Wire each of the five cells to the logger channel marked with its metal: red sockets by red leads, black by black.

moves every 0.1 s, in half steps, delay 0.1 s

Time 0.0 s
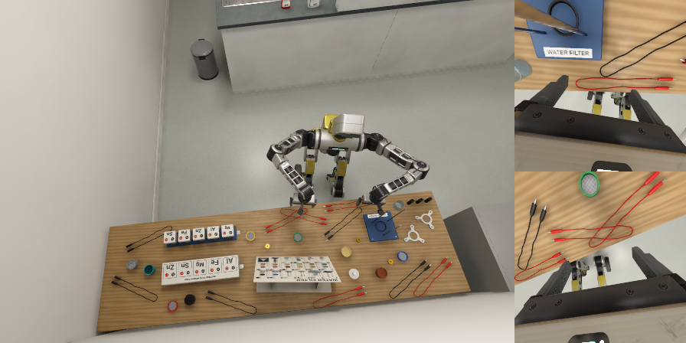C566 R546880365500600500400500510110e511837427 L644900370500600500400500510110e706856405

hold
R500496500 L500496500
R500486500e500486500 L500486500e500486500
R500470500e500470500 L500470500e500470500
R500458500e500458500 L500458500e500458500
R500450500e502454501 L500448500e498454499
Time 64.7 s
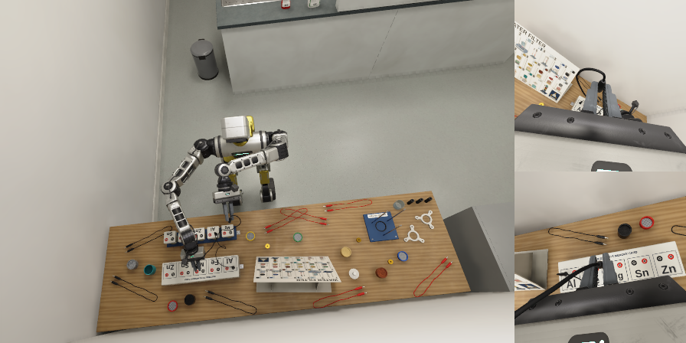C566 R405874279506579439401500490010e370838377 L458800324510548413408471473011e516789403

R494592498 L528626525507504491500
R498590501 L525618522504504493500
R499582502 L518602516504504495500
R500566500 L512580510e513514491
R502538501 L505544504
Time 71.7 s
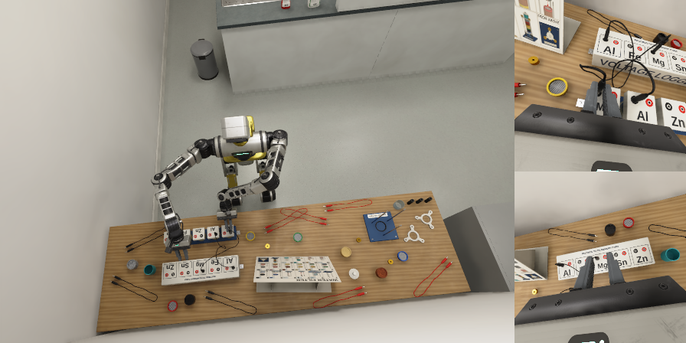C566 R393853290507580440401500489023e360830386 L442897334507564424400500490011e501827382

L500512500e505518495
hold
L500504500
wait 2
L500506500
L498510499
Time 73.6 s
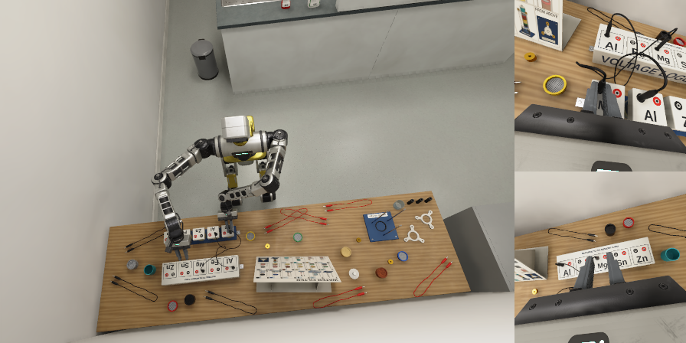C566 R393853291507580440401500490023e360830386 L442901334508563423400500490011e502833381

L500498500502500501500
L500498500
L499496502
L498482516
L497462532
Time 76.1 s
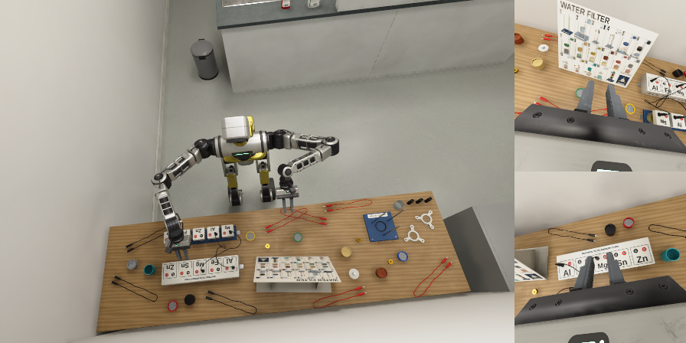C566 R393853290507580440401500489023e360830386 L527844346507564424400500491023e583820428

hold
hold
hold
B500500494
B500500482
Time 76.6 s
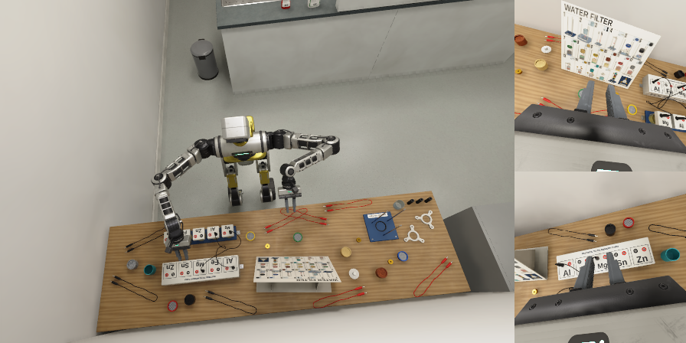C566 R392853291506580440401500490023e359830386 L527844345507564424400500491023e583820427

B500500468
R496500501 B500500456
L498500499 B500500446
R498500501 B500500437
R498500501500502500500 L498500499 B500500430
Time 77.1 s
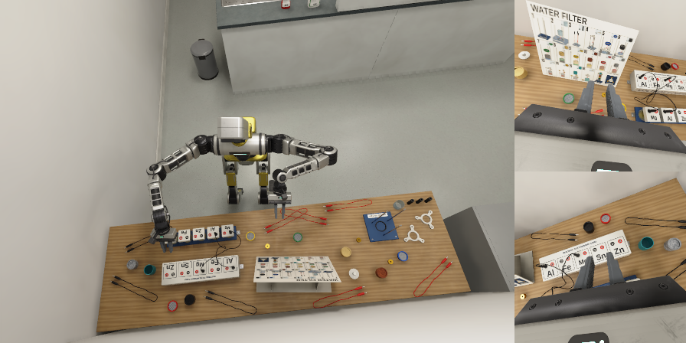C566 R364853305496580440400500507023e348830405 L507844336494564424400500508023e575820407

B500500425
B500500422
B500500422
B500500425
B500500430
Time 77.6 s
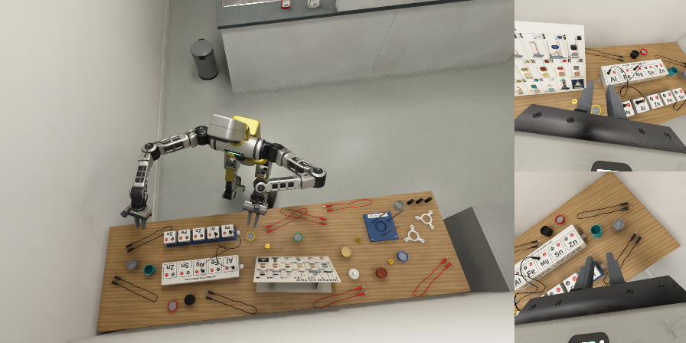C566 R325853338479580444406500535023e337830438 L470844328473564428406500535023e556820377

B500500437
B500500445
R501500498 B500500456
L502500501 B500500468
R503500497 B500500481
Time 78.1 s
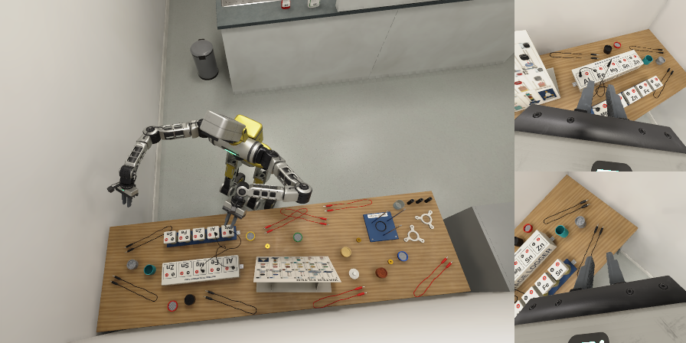C566 R304853366469580448415501552023e335830462 L445844328460564434415500552023e538820360

B502500492
R503500497 L502500499 B510500495
B524500491
B539499484
B551499479
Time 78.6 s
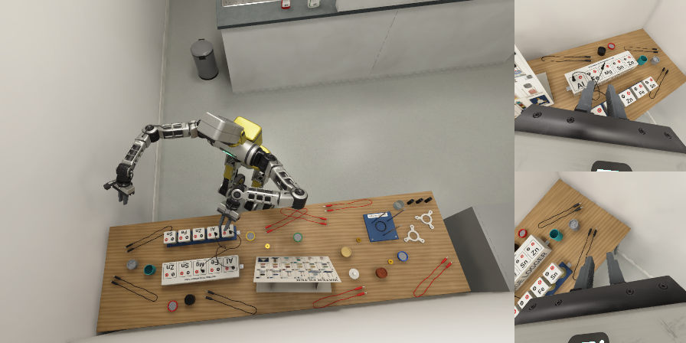C566 R297852364467580450417500555023e331830458 L436843322457564436417500556023e530820350

R496504499 L496502499 B558499477
B560499476
B557499476
R499500502 B550499479
R501498502500498500500 B539499484
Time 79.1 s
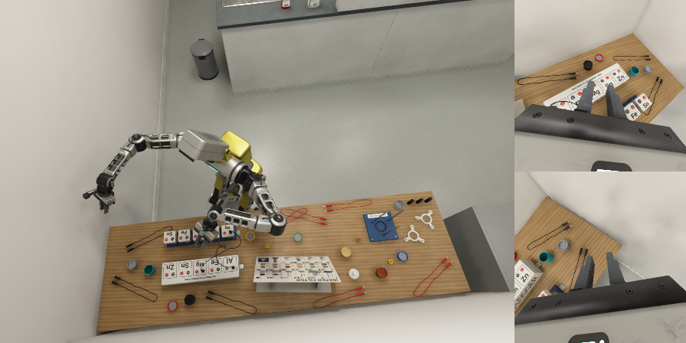C566 R272853353463580453422500562023e314830445 L407844299452564440422500562023e504820320

B526499489
L503498503
hold
R504496501
hold
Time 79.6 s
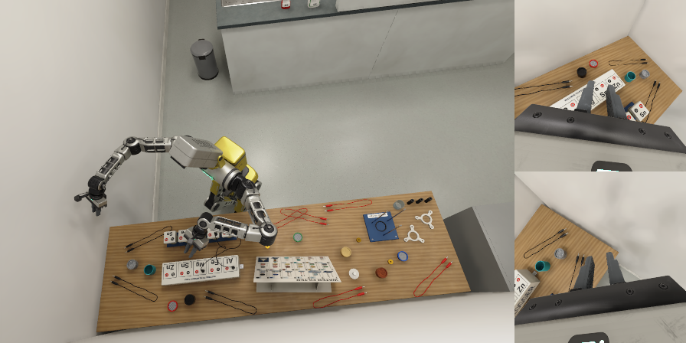C566 R267853352462580453422500563023e310830442 L401844295451564441423500564023e497820314

hold
hold
hold
hold
R516502486485498485500
R533504470471496471500
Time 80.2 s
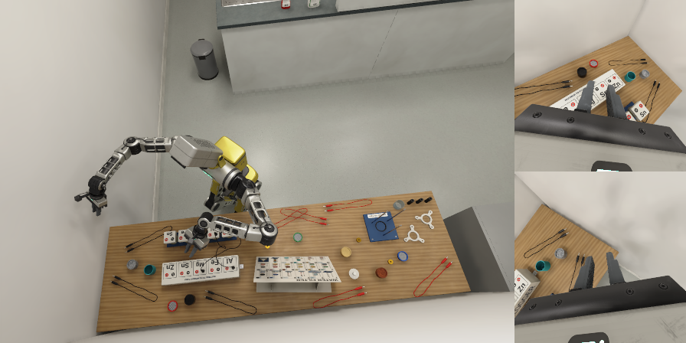C566 R267853351463580452422502563023e310831443 L401844295451564441423500564023e497820314

R547504459458496457500
R553502453452496449500
R555500451449498446500
R552498455451502445500
R547496459454504441500
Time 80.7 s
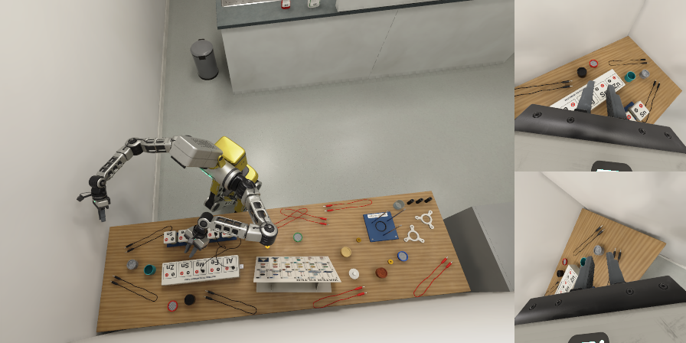C566 R280853339495562422434557549023e309841447 L401844295451564441423500564023e497820314

R544494463457506438500
R538494467462510437500
R535494471467512434500
R530494473469516435500e504538509
R526496474471518434500e504534507
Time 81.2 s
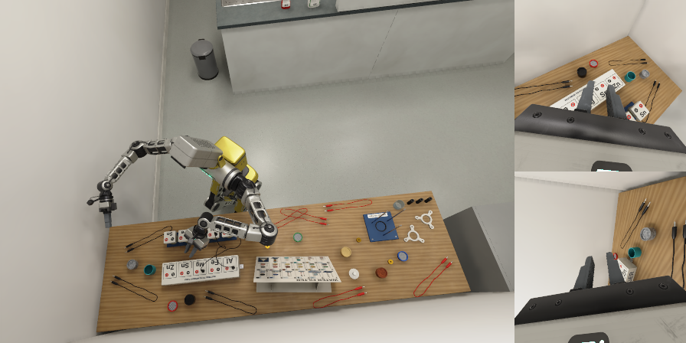C566 R290852330513527405483595524023e309853449 L401844295451564441423500564023e497820314

R519500476475520433500
R514504479477522433500
R512506480479526434500
R509508482484528433500
R504510485486530434500
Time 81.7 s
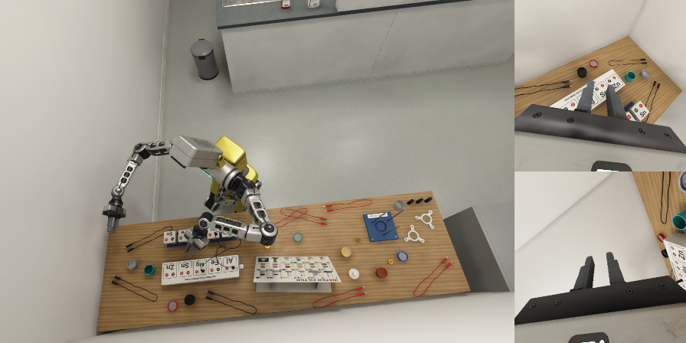C566 R294853324500500400545589500023e310858450 L401844295451564441423500564023e497820314

R501514488487532434500
R499524489491536435500e495456482
R498530491495540436500e497468472
R497536495499542437500e500478463
R497540497503544438500e503490461
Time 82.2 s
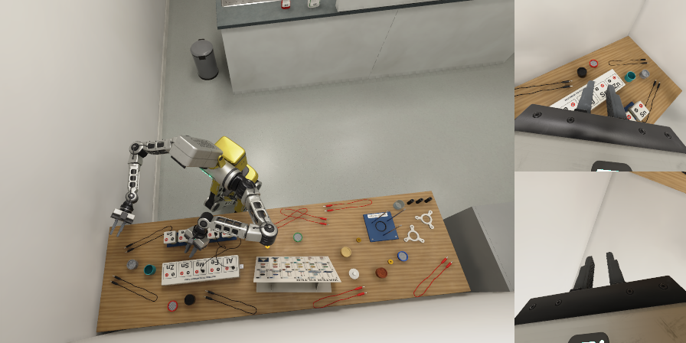C566 R295858321467501405583548472023e309849444 L401844295451564441423500564023e497820314

R498544501506546441500e505494454
R501548504508550444500e508494444
R504550509510552449500
R509550513514554452500
R511554520517558453500
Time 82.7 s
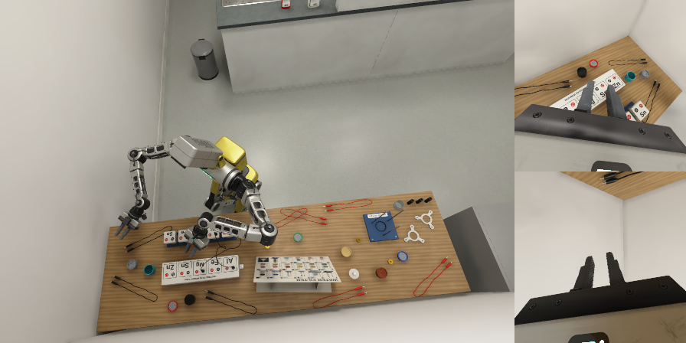C566 R295871322437530428577508436023e311848429 L401844295451564441423500564023e497820314

R514564523521558456500
R515580521521552462500
R514596518517544469500
R509602513510528480500
R505600505505512491500
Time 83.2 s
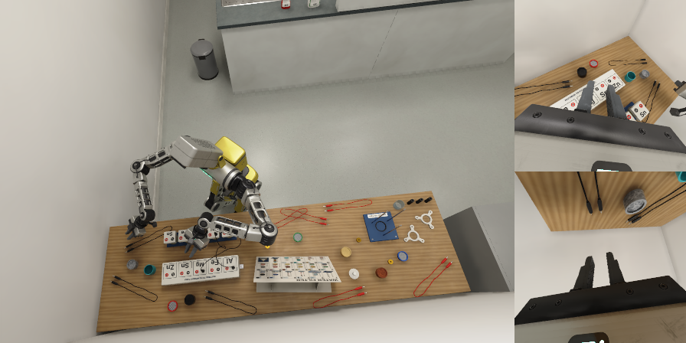C566 R299891327429562467542500409023e318854414 L401844295451564441423500564023e497820314

R501588502
R500568500
R500538500
R500512500500500500500
hold
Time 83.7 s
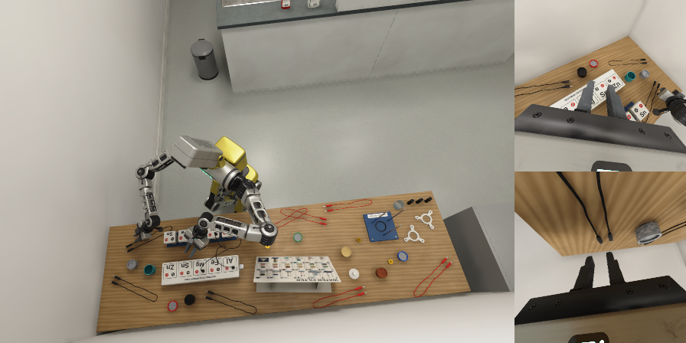C566 R299909328430564470539500408023e320861413 L401844295451564441423500564023e497820314

hold
hold
R477512492500498500500
R455526481500496500500
R440536477500494500500
R437536474500492500500
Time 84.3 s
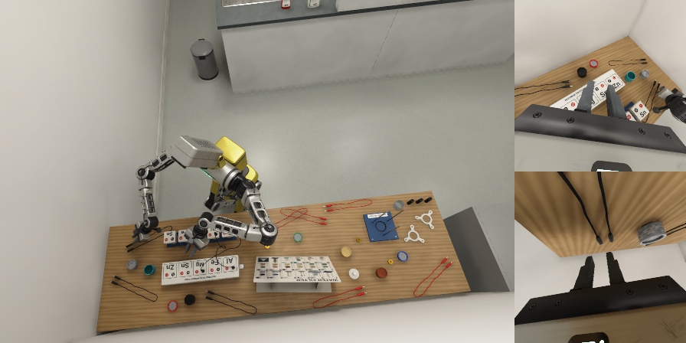C566 R293912325430564469541500409023e321863412 L401844295451564441423500564023e497820314

R446532478500492500500
R461530485
R474530490
R484530491500498500500
R490530493
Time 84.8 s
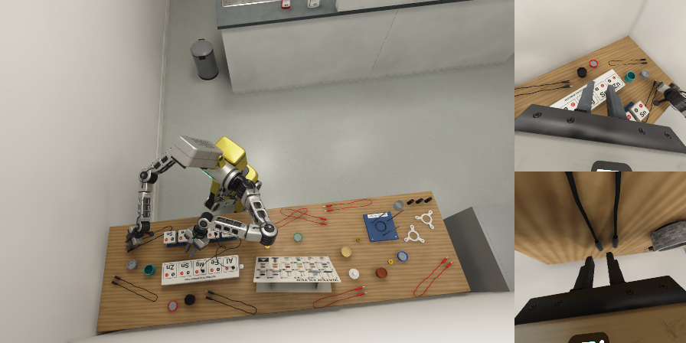C566 R282921321432565466544500410023e324866409 L401844295451564441423500564023e497820314

R493528496
R497518497
R499506498
hold
R501500498500500500477
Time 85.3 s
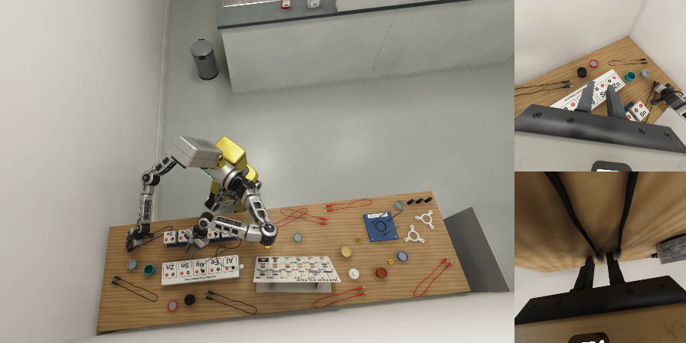C566 R280925320432564466545500411023e326868407 L401844295451564441423500564023e497820314

hold
hold
hold
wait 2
R500472500 L500500500500500500540
R498442499e483466508 L500500500500500500540
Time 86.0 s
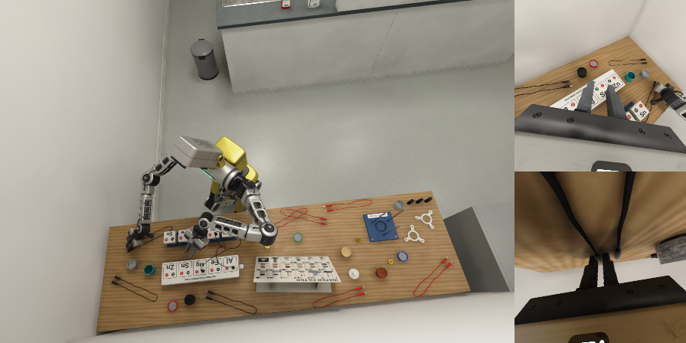C566 R281923320432565466545500411011e325867408 L401844295451564441423500564031e497820314

R497416497496502499500 L500500500500500500540
R495406495494502500500 L500500500500500500529
R489396487483506501500
R483386481473510501500
R476374475465512500500
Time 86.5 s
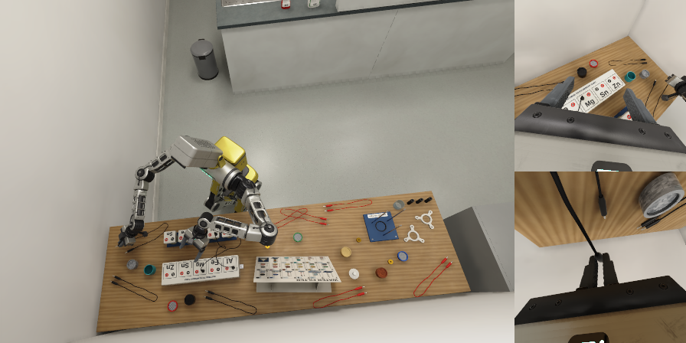C566 R278897317430560461541489409011e321857410 L401844295451564441423500564090e497820314

R473364471460514501500
R475360470456514502500
R478358475456514502500e499456496
R478356481454514500500e500454500
R481354486454512500500e501454496
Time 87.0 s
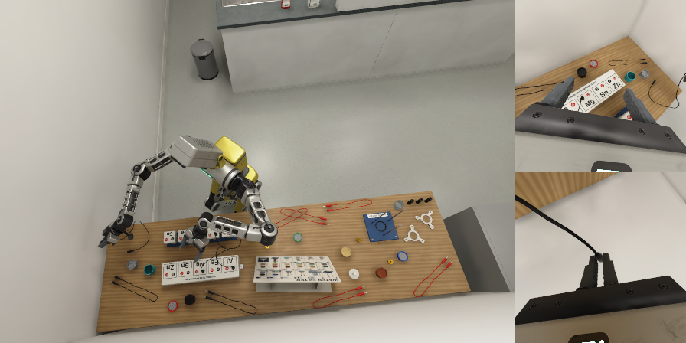C566 R272860311424542450530455416011e320845409 L401844295451564441423500564090e497820314

R486356492454510500500
R488354499454510500500
R492354506454508500500
R495354511455508498500
R498356516453506497500
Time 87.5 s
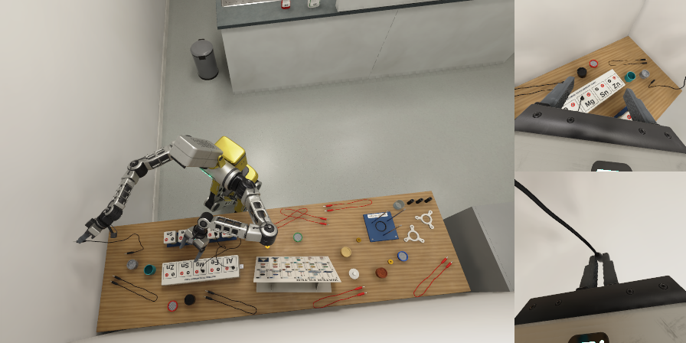C566 R269822311420520444523424439011e321835409 L401844295451564441423500564090e497820314

R503356519453504497500
R505358526453504497500
R510358532455502498500e507454504
R518360530456500500500e511452505
R529360529458498501500
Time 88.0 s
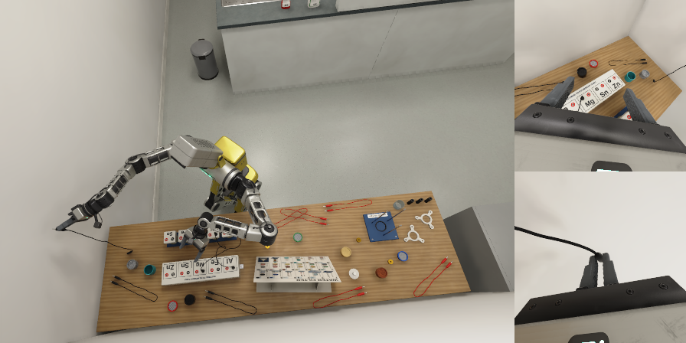C566 R271784318419498442520405476011e323824410 L401844295451564441423500564090e497820314

R552370521466494503500
R575382513473488507500
R596394506480484511500
R606404507486482513500
R614410509487482515500
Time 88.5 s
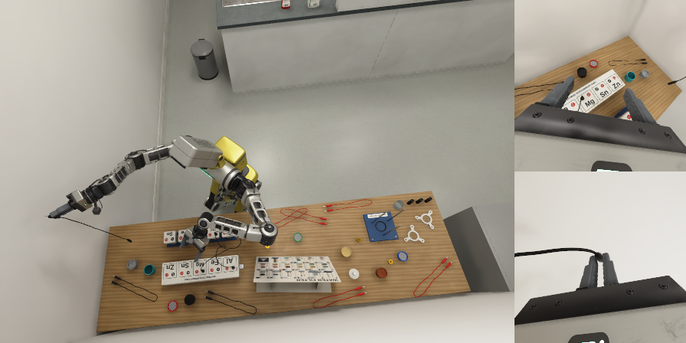C566 R292753321426479436527404501011e327814410 L401844295451564441423500564090e497820314

R617414512489482516500
R615420518489482516500
R610428521490484514500
R588446519492488512500e515472506
R563462514495490509500
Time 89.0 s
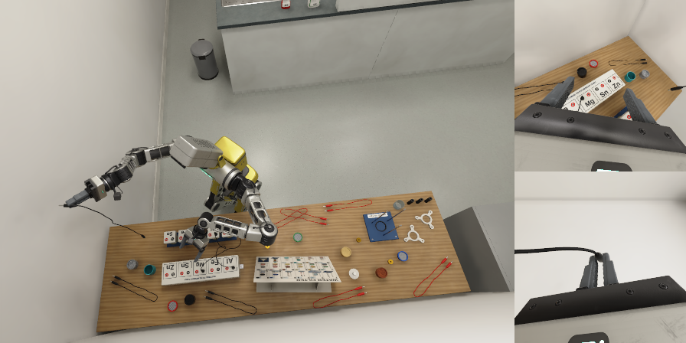C566 R321733326440464429538409514011e332806410 L401844295451564441423500564090e497820314

R529480506
hold
hold
hold
hold
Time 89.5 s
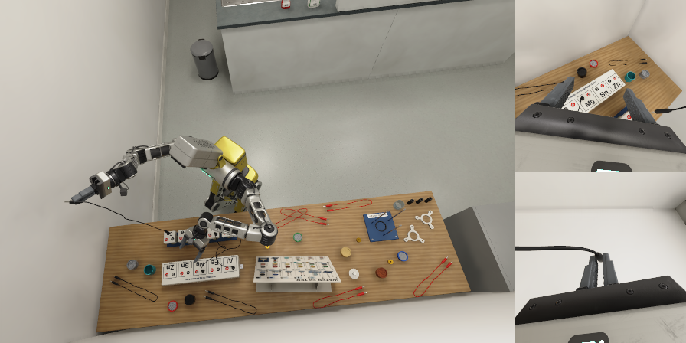C566 R325731327442462428540410516011e333804410 L401844295451564441423500564090e497820314

hold
hold
L498500501
L488504505499504498500
L470510512500512494500e474500489
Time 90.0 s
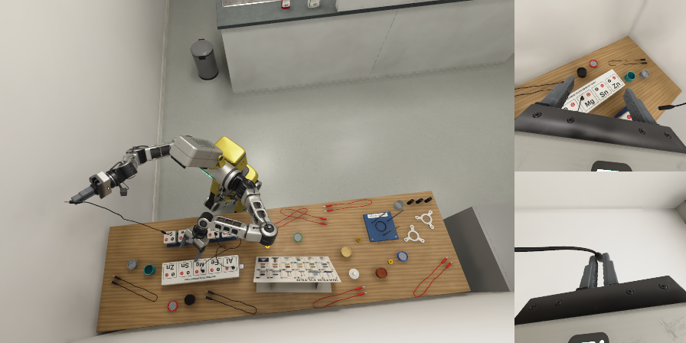C566 R325731327442462428540410516011e333804410 L400844296451564441424501565090e496819313

L445520524499522489500e452504480
L425528539500530485500e432508475
L408536553501538484500e414514474
L397544569504544487500e406528473
L396548581507546490500e400540478
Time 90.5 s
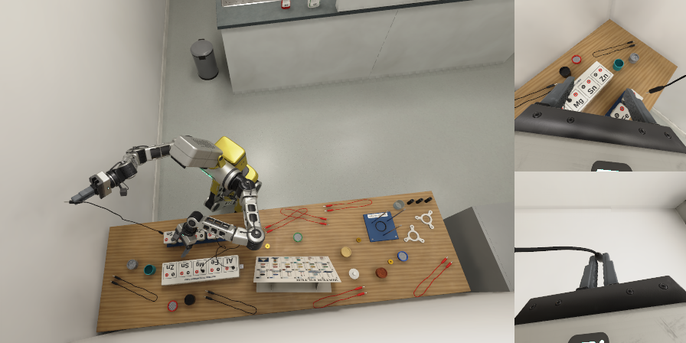C566 R324731327442462428540410516011e333804410 L379852307444571457446509584090e477823307

L402548589510544493500e405550483
L414544590512542495500e411556491
L430536580511536499500e428554496
L449526564510526501500e446542501
L470514541508516500500e466526503
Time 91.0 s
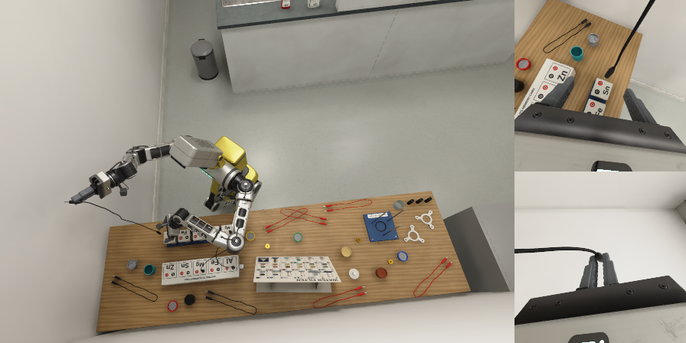C566 R325731326442462428540410516011e333804410 L358863329437576485478502598090e456835305

L488506520e487514501
hold
L500500500
hold
hold
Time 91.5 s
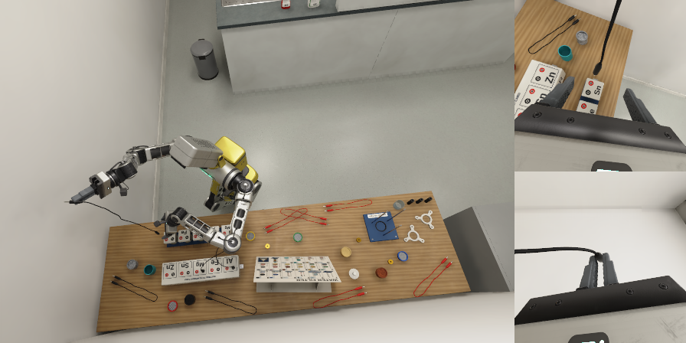C566 R324731327442462428540410516011e333804410 L357863331437577488481500598090e454837306

hold
hold
hold
hold
hold
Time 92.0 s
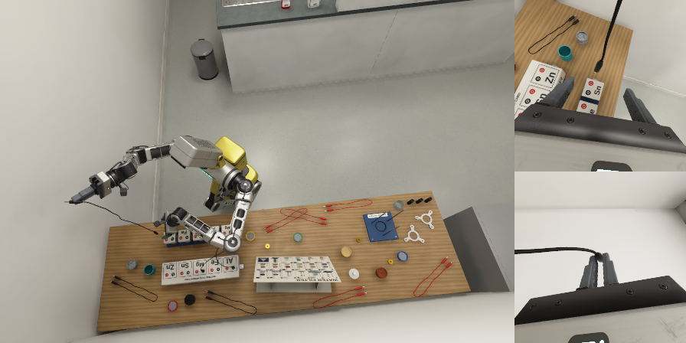C566 R325731327442462428540410516011e333804410 L357863331437577488481500598090e454837306

hold
hold
hold
hold
hold
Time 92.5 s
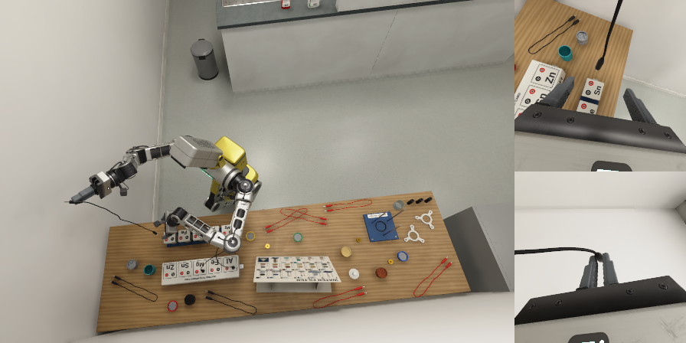C566 R324731326442462428540410516011e333804410 L357863331437577488481500598090e454837306

hold
hold
hold
hold
hold
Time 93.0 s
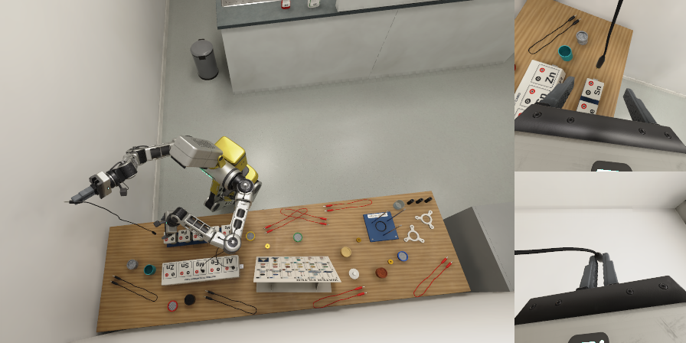C566 R324731326442462428540410516011e333804410 L357863331437577488481500598090e454837306

hold
hold
hold
hold
hold
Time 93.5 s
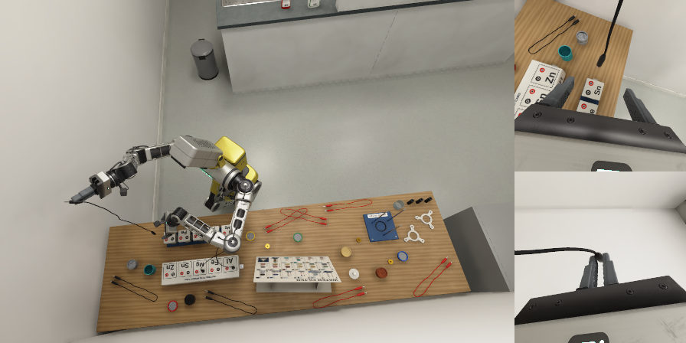C566 R324731327442462428540410516011e333804410 L357863331437577488481500598090e454837306

hold
hold
hold
hold
hold
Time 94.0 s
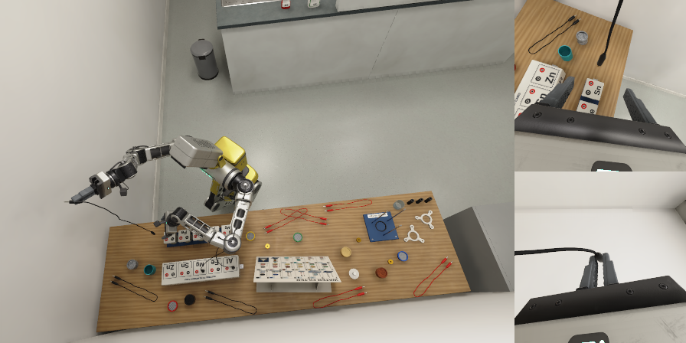C566 R324731327442462428540410516011e333804410 L357863331437577488481500598090e454837306

hold
hold
hold
L483510495494502500470
L463520490488502499460
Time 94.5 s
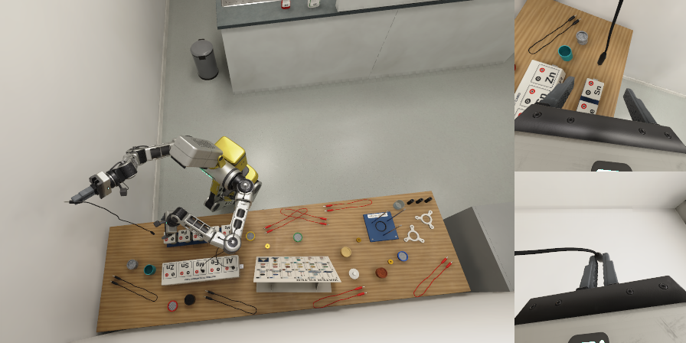C566 R325731327442462428540410516011e333804410 L356864331437576487481502598090e453837306

L456522487488500499460
L456518487492500500480
L460512489
L462508487498500499500
L464504488
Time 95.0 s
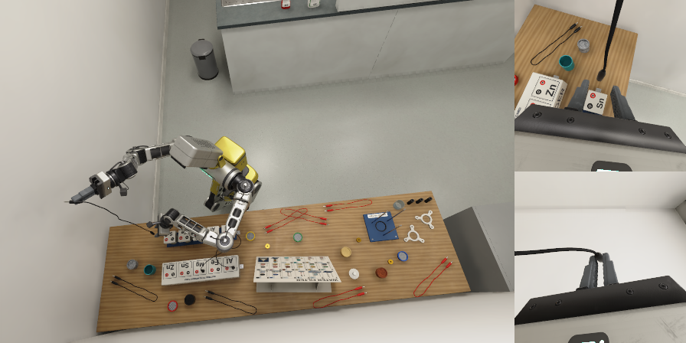C566 R325731326442462428540410516011e333804410 L344868328438576482482508598040e444838308

L467502491
L481502495
hold
hold
hold
hold
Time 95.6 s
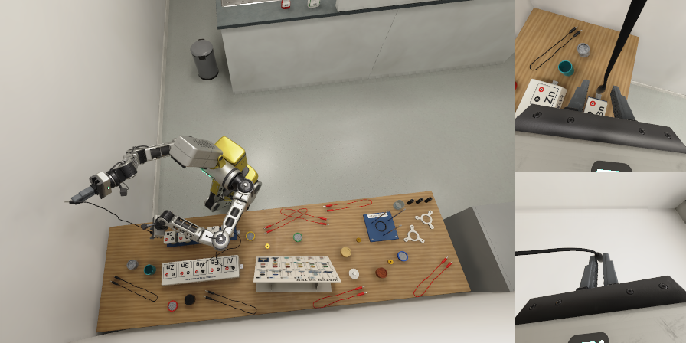C566 R325731326442462428540410516011e333804410 L340869326438576482482508598040e440838310

L496500501
L492500500500500500460
hold
hold
hold
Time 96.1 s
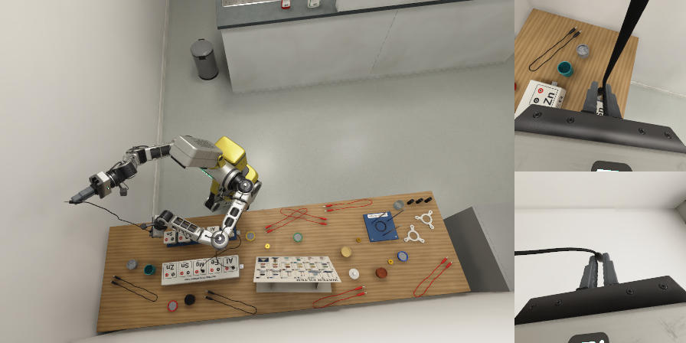C566 R324731327442462428540410516011e333804410 L339869326438576482482508598010e440838310

hold
hold
hold
hold
R504520472499500498500 L511496468500482500500
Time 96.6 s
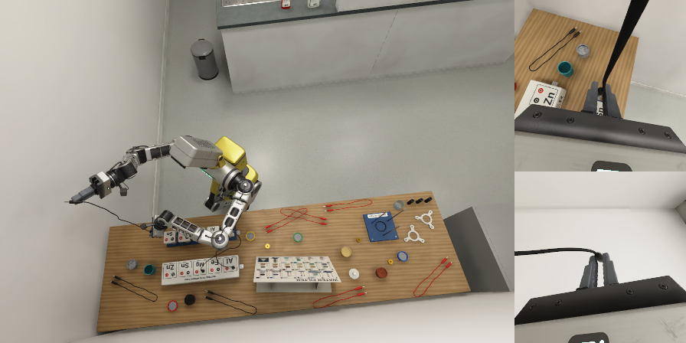C566 R324731327442462428540410516011e333804410 L339869326438576482482508598010e440838310

R506542443500498494500 L525492434501460502500
R500556421501498488500 L536490410503446503500
R488556418503498482500 L540488401503438503500
R477558421503496476500 L544486396503434503500
R469560425501496473500 L544488396503434503500
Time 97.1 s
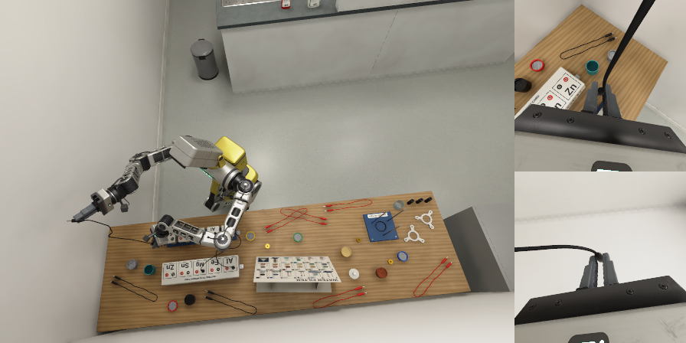C566 R322744308440471426527405516011e340809400 L348866304451576457438505579010e444836309

R460558428500498469500 L546494397503434503500
R453554433501500467500 L545502400503434503500
R447568445501500467500 L542524410503440503500
R441590460499502466500 L536546425501450502500
R430616482499504468500 L524570451502466501500
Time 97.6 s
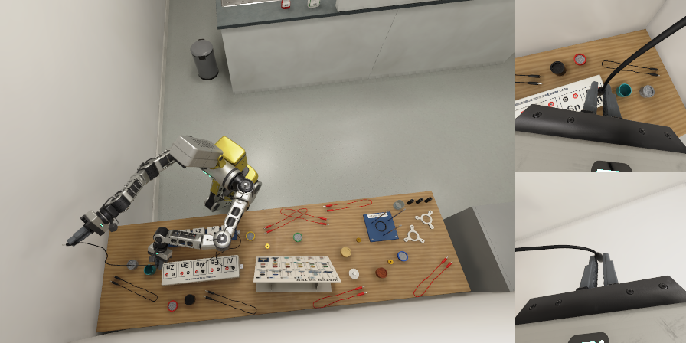C566 R310762292434489426498401516011e349811391 L359870279478576439406500534010e442837309

R426632504500506471500 L514584473500480500500
R430638520499506475500e414584525 L505592489500492500500
R442634521498506479500 L501592498
R460614518498504485500 L500582500
R474588511501502490500 L500568500
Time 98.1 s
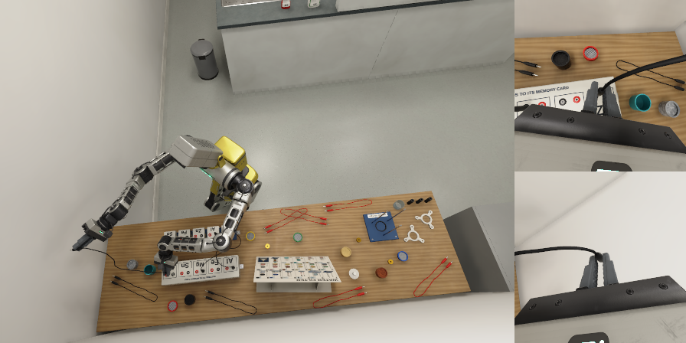C566 R293797295430503429478404518011e331832396 L361893275484577438403500525010e441847309

R488548507 L499538502
hold
hold
hold
hold
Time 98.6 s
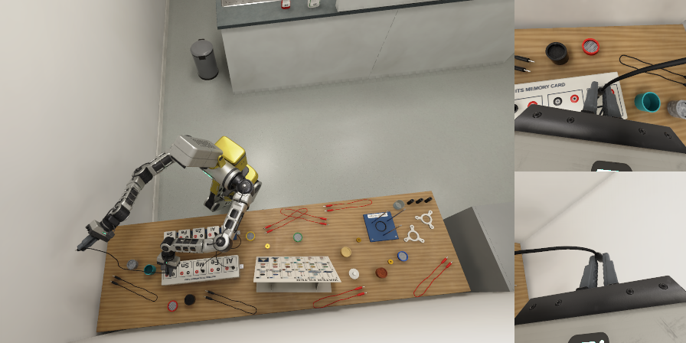C566 R292803296429504429476404518011e329836398 L361898275484577438403500525010e441849309

hold
hold
hold
hold
hold
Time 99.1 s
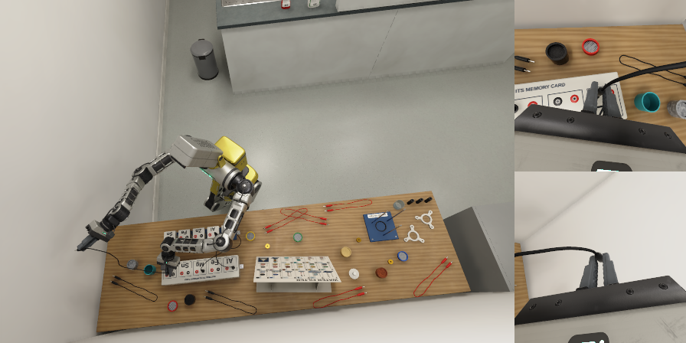C566 R292803296429504429476404518011e329836398 L361898275484577438403500525010e441849309

hold
L502512501
L502524501502500501500
L502528501
L500522500502498501500
